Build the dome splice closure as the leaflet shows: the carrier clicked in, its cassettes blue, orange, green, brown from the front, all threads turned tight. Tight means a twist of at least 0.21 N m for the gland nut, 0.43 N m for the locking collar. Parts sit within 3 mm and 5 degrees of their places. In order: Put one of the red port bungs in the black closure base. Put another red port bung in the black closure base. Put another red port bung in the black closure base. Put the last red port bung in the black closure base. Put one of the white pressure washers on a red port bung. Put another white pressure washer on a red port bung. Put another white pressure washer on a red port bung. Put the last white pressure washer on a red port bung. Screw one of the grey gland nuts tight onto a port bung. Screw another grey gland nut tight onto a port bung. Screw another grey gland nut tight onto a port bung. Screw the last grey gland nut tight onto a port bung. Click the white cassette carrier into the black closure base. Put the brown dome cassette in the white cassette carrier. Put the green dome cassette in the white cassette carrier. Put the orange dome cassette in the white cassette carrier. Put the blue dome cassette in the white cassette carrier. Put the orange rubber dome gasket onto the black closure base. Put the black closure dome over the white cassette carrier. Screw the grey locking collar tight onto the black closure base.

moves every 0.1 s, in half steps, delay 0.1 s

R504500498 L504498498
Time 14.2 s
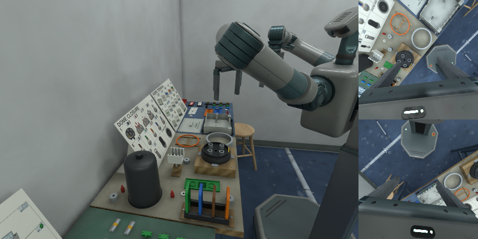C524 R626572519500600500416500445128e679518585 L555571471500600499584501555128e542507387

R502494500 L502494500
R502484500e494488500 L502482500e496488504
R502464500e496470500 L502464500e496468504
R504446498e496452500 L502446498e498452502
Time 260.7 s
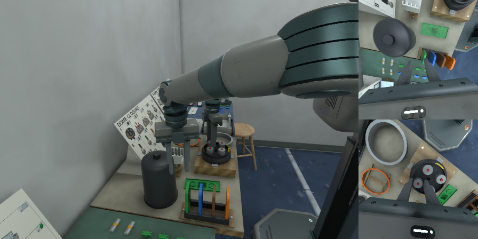C524 R534625451500600500523500403038e570542527 L496603376501600500599500514040e547507315

R502498502500502500481
R502498502500512500500
R504498500500548500500
R504498500500588500500
R504498500500618500500e500510498
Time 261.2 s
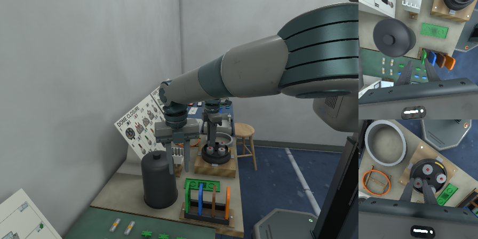C524 R534625451500600500516500401029e570542527 L496603376501600500599500514040e547507315

R502498500500630500500
R502498502500632500500
R502498502500634500500
R504498502500634500500
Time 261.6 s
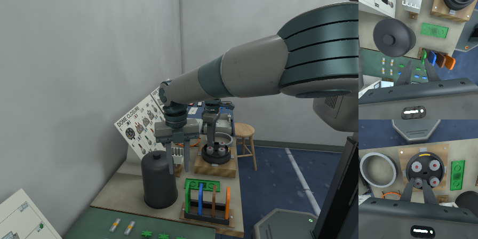C524 R534625451500600500448500415029e570544527 L496603376501600500599500514040e547507315

R504498502500634500500
R504498502500634500500e500510498
R504498502500634500500
R504498500500634500500
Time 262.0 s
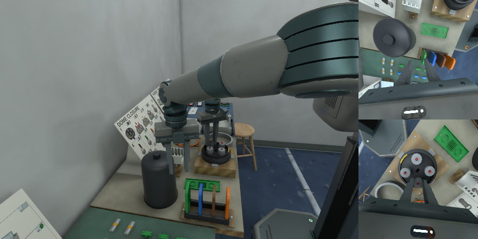C524 R534625451500600500401500485029e570546527 L496604376501600500599500514040e547507315

R504498500500632500500
R504498500502632500500
R506498500500634500500
R506498500500634500500
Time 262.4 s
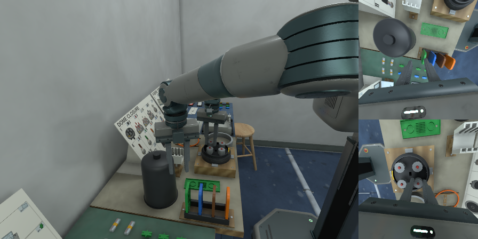C524 R534625451500600500419500558029e571549527 L496603376501600500599500514040e547507315

R506498500500634500500
R506498500500634500500
R506500500500634500500
R506500500500634500500e502520496
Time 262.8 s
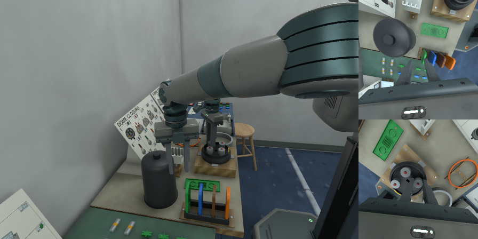C524 R534625451500600500474500596029e571552528 L496603376501600500599500514040e547507315

R506500498500632500500
R506500498500632498500
R506500498500632498500
R506500498500634498500
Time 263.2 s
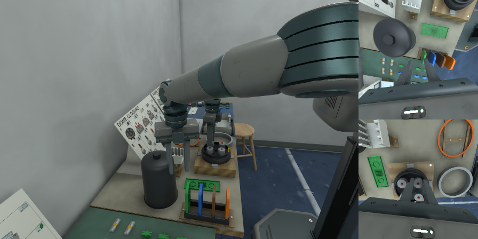C524 R534625452500600500549500587029e572555528 L496603376501600500599500514040e547507315

R506500498500634500500
R506498498500634500500e502520494
R506498498500626500500
R504498498498590500500
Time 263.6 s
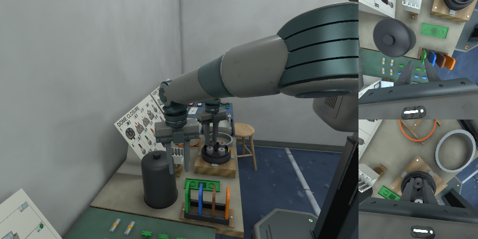C524 R534625452499600500596500528029e573559527 L496603376501600500599500514040e547507315

R504498498498548500500
hold
hold
hold
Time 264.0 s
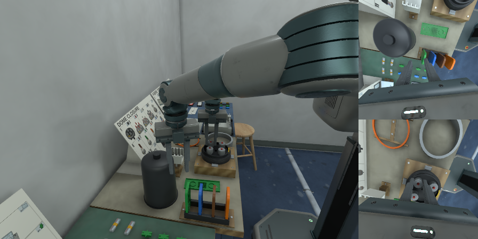C524 R534625452499600500599501489029e573561527 L496603376501600500599500514040e547507315

R504498498500498500510
R504498498500488500509
R504498498500452500500
R502498500498412500500
